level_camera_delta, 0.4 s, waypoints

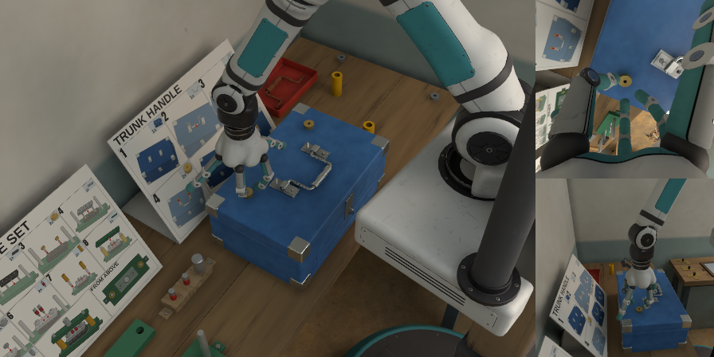R -100 1013 883, 0 100 0, 50 0 -87, 34, tips 0 -25 147, 113 -37 129, 15 20 147, -15 20 146, -111 -36 131. Base. Camera 1213, -4 75 66, 100 5 0

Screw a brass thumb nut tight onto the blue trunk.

R501529500500500500501t500500500i501500500m500500499r500500500l498499498 B500500500
